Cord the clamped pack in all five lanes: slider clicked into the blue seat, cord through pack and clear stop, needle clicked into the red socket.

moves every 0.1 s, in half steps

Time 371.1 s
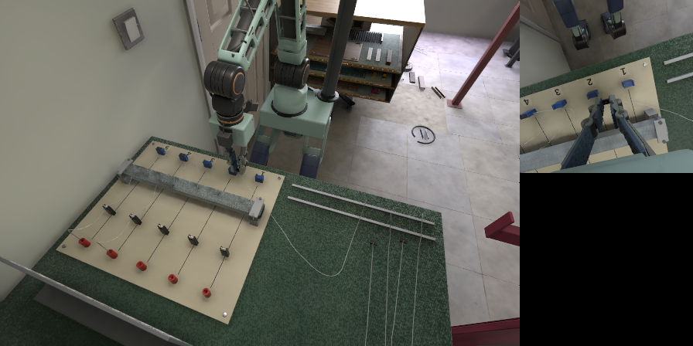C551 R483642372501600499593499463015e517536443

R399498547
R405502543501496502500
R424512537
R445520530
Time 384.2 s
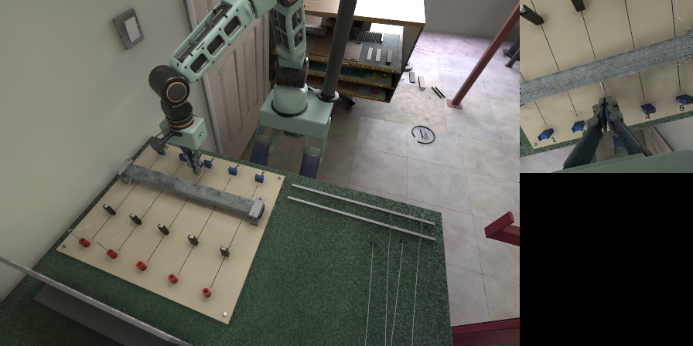C551 R454646371500600499406501534000e514543426

R488500470
R489500466
R491500471
R495500483
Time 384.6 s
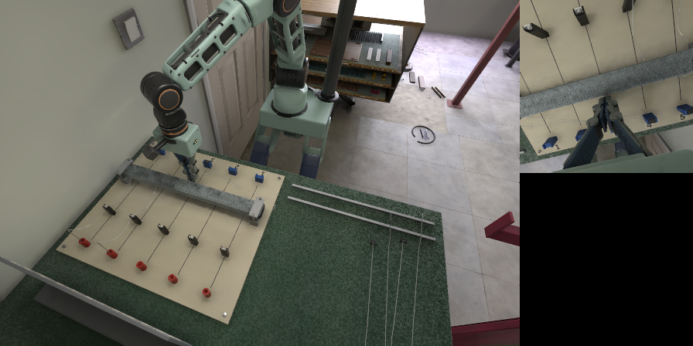C551 R452646364501600499406501534000e512547420

R498500492
hold
hold
hold
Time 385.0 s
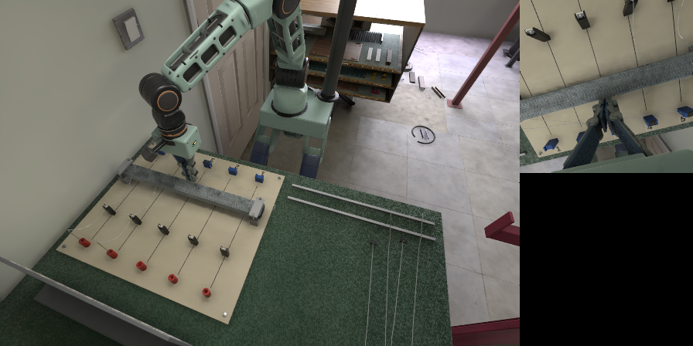C551 R451646363500600499406501534000e512547420

R500500500500500500510
R500500500500500500503
R500500506
R503502516496500501500
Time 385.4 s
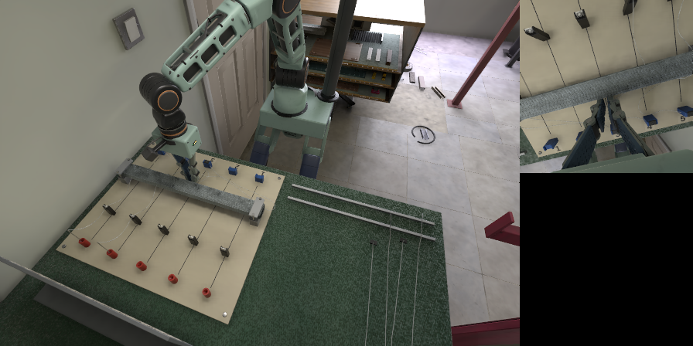C551 R451646364500600499406501534008e512547420

R508502525492500502500
R512502530492498502500
R510502526493498504500
R505502517
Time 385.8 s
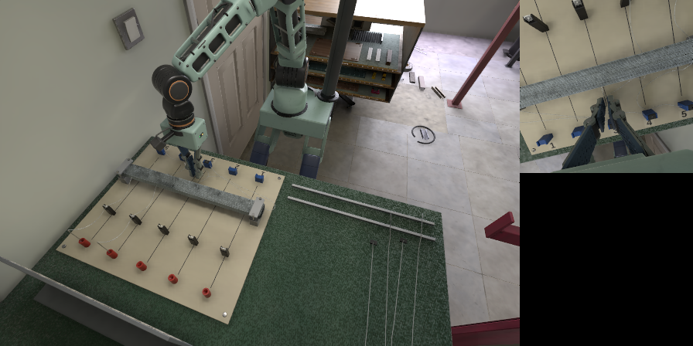C551 R454646370498600493406500534008e514542428

hold
hold
R500500500499500498492
hold
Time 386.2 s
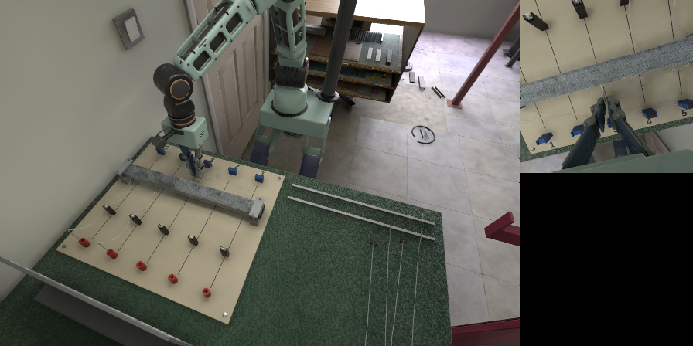C551 R454646370498600493406500534008e515542429

R501500502500500500500
hold
hold
hold
R499500498
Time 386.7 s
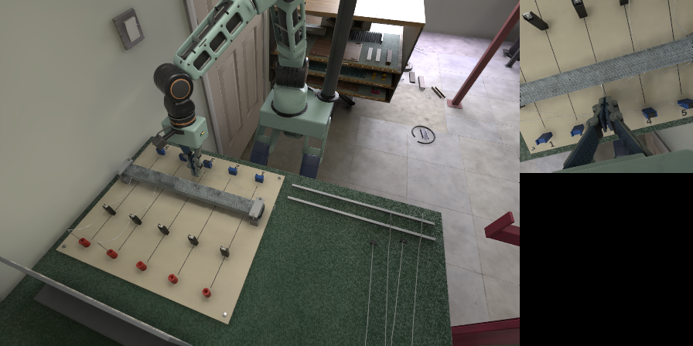C551 R454646370498600493406500534000e515542429

R498498494508500498500
R496496489513500496500
R492496475510500497500
R490498468504500499500
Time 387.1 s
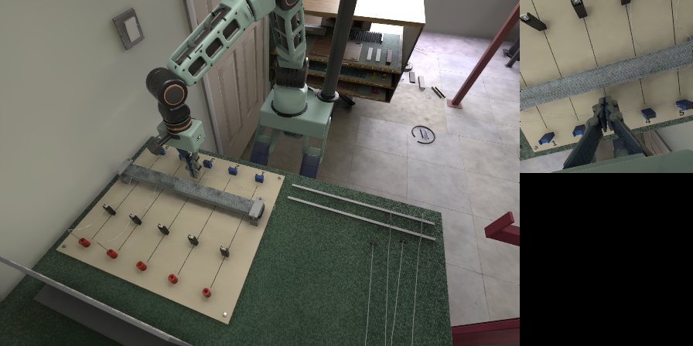C551 R453646368500600499406500534000e513545423

R491500471
R495500483
R496500493
hold
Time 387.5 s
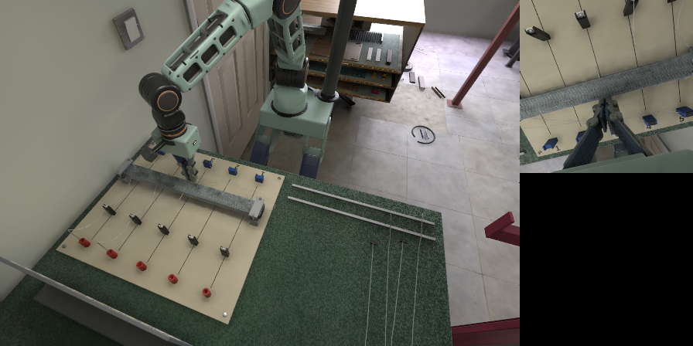C551 R451645363500600500406500534000e512547420

hold
hold
R500500500500500500510
R500500500500500500505
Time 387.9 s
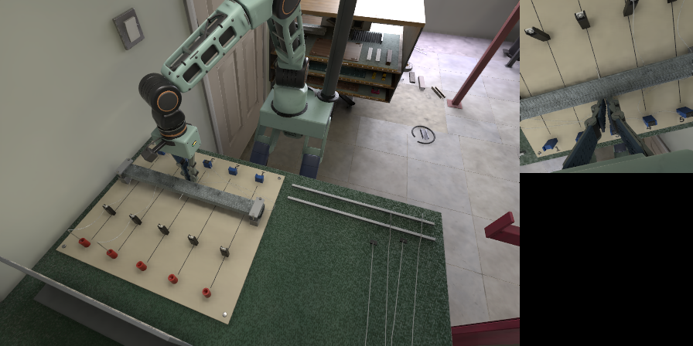C551 R451645363500600499406500534011e512547420

hold
hold
R501492502
R501476504
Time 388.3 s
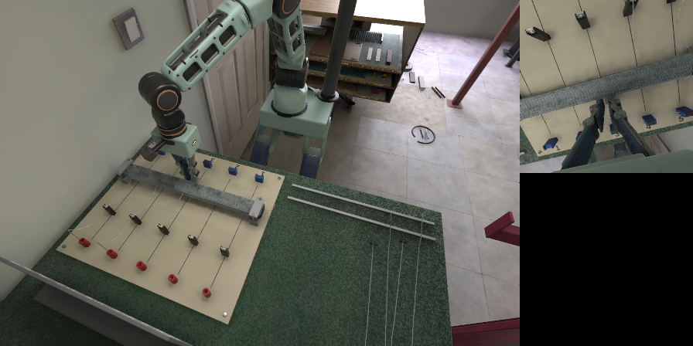C551 R451644364500600499406500534011e512547420

R499464498
R495462485
R487472460496500501500
R478488436494500502500
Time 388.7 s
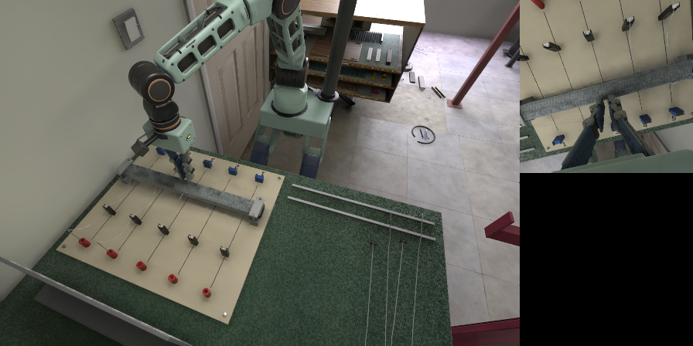C551 R449637358499600497406500534011e511547420

R475502428494500502500
R478516438494500502500
R488526462
R496538487
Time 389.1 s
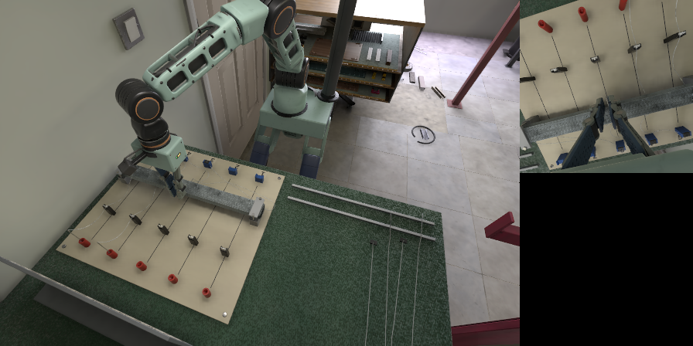C551 R446641347499600495406500534011e507554411

R500536500
R501524504
R501512502
hold
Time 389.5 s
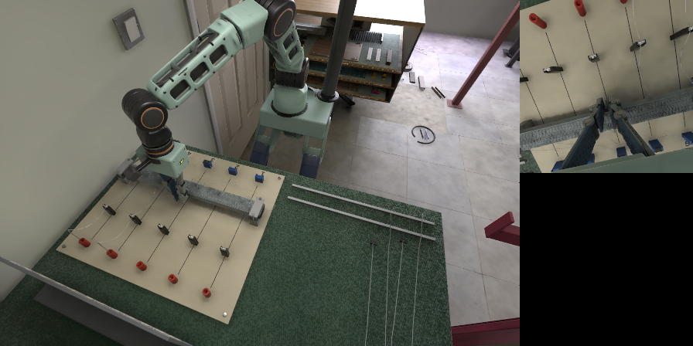C551 R446646347498600495406500534011e507555410

hold
R501500502500500500489
hold
hold
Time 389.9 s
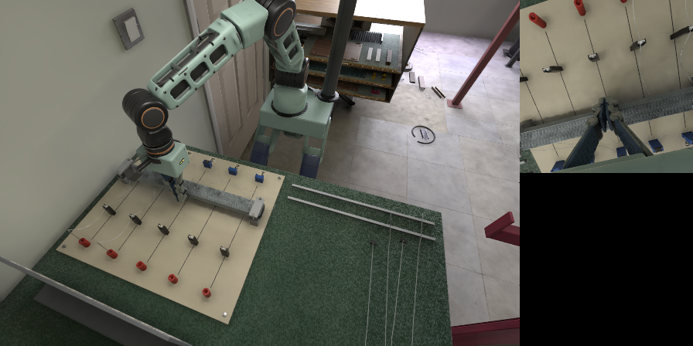C551 R446646348499600495406500534001e507555411

hold
hold
hold
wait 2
R497500490
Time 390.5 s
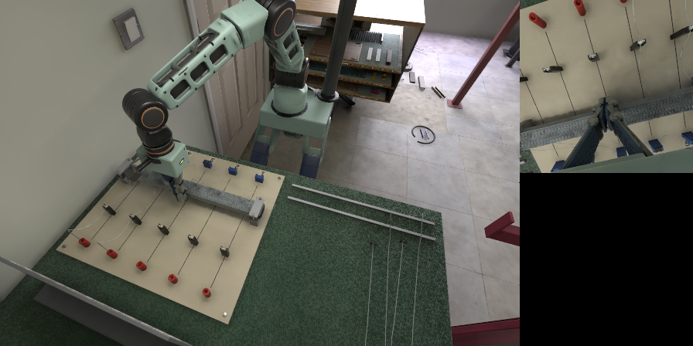C551 R446646348498600495406500534000e507555411

R491500480
R488502470
R487502466
R490500470
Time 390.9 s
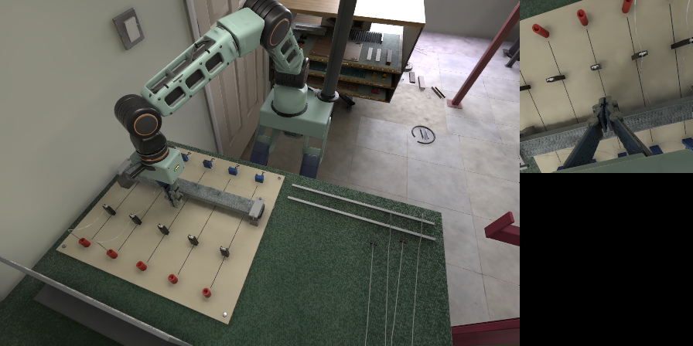C551 R444646343499600495406500534000e504559406

R493500477
hold
R499500498500500500510
R500500500500500500503
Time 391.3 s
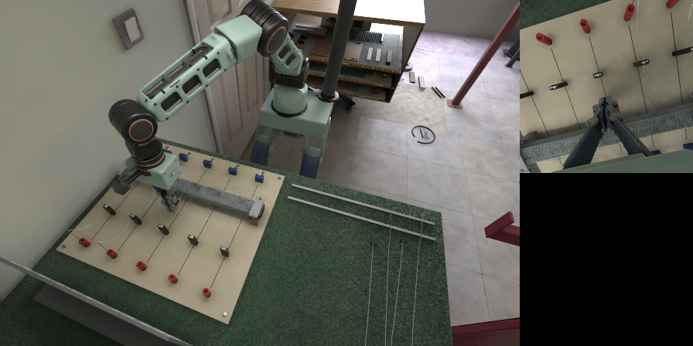C551 R443646339499600495406500534000e503561405

R501500502
R504502511494500502500
R508500525490500503500
R511498534489500504500
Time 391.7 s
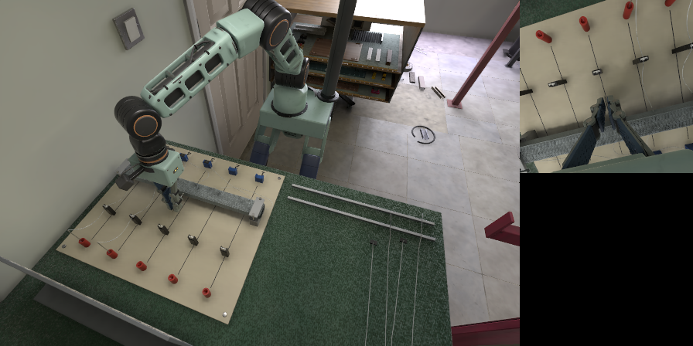C551 R443646342497600491406501534008e505558408

R513500536489500504500
R510502526490500503500
R505500515
R502500506
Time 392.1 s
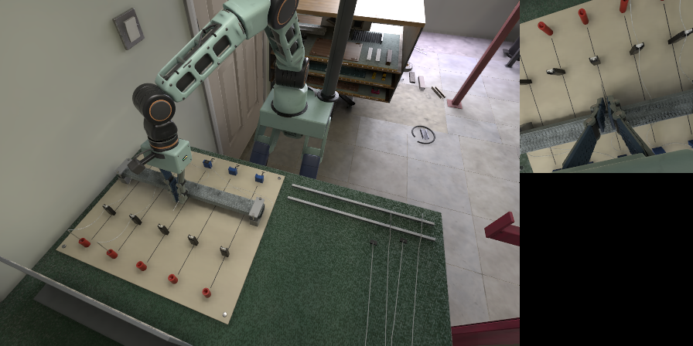C551 R445646347495599485406501534008e509551415

R501500502500500500500
hold
hold
R499500498500500500492
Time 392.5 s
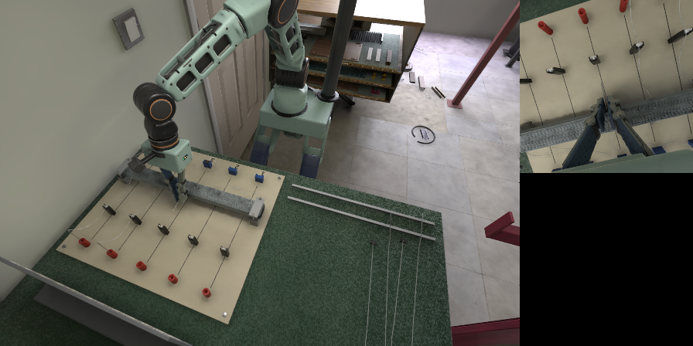C551 R446646348495599484406501534008e509550416

hold
R500500500
hold
hold
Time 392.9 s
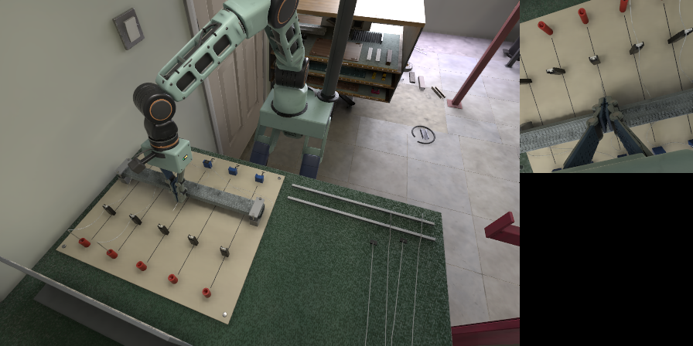C551 R446646348495599484406501534000e509550416

hold
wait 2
R498498494492500502500
R496496487487500504500
R492496475487500504500
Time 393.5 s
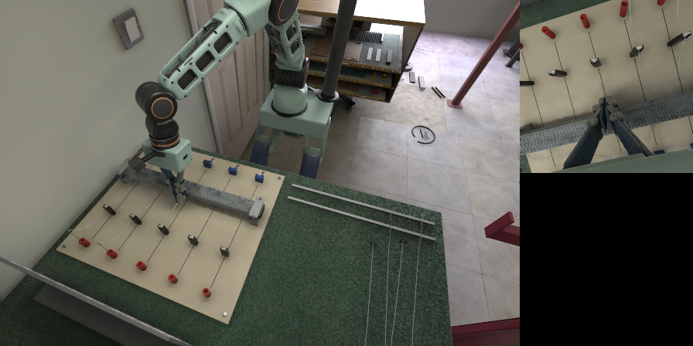C551 R445646346494598480406501534000e509549417

R489498464490500503500
R487500460
R489500466498500501500
R493500477
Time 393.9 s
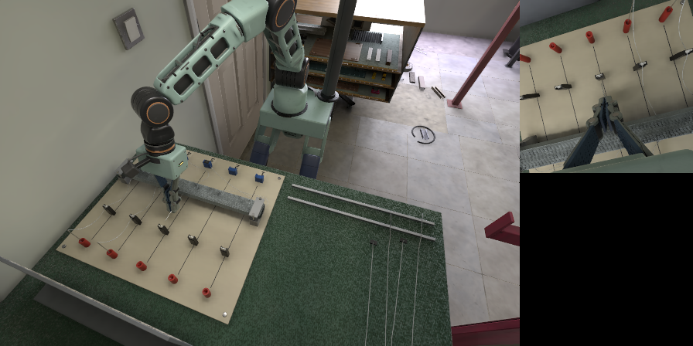C551 R443646339492597476406501534000e507552414

R496500489
hold
hold
hold
hold
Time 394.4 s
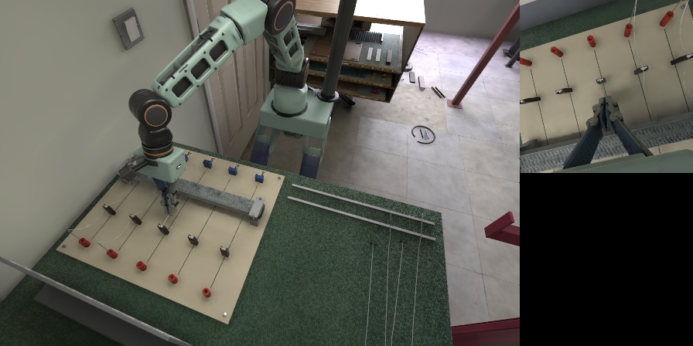C551 R442646337492597475406501534000e507553413

hold
R499498496
R498498492
R496500493
R496502493
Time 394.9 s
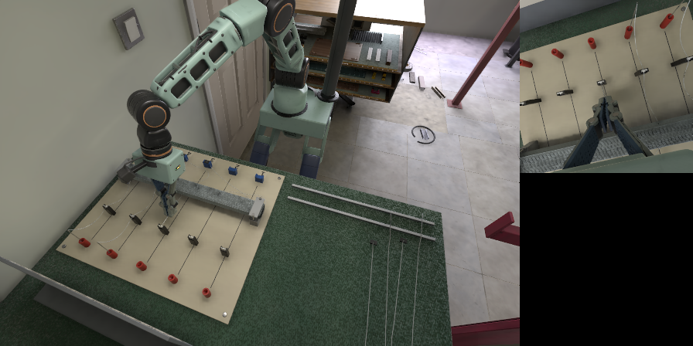C551 R442645336492597475406501534000e507554412

R498500494
hold
hold
R500500500
R499500498
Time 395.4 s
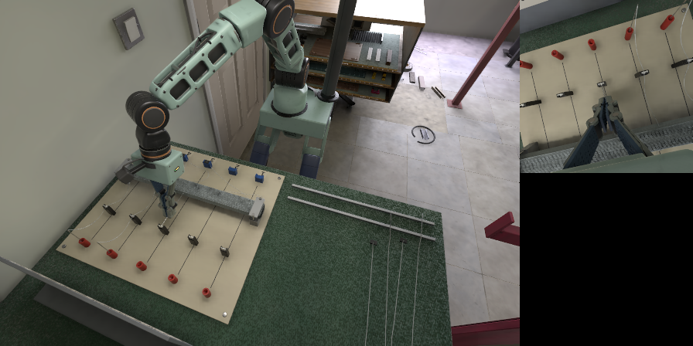C551 R441645335492597475406501534000e506554412

R498500492
R495500485
R494500481
R493500479
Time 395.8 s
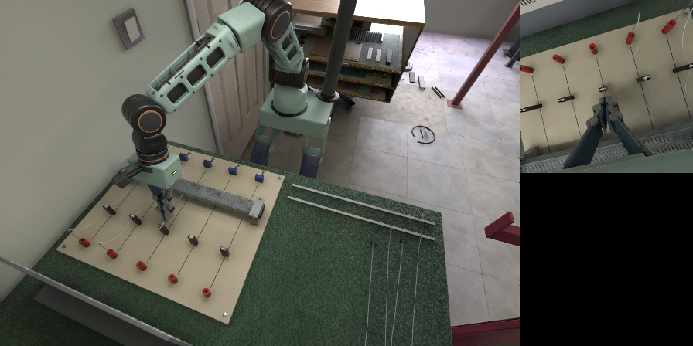C551 R440645332492597475406501534000e505556410

R495500485
R497500490
hold
hold
